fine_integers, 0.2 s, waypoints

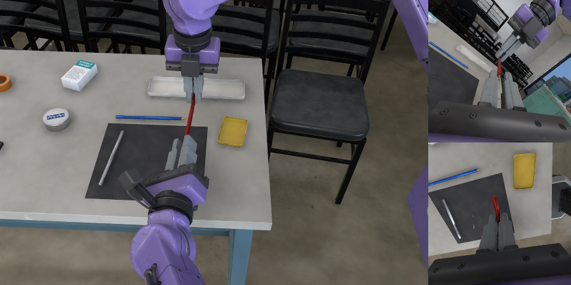R 528 -329 158, 0 0 -100, -100 0 0, 6. L 528 -195 151, 0 -100 0, -85 0 53, 13. Camera 434 296 693, 6 -68 -73, -100 -10 1
52790,-32939,15837,-22178,22216,54,643,52792,-19500,15060,14235,-7899,7844,1260

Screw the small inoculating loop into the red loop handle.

52763,-32954,15856,-22176,22214,58,0,52834,-19492,15048,15581,-2538,2463,1260
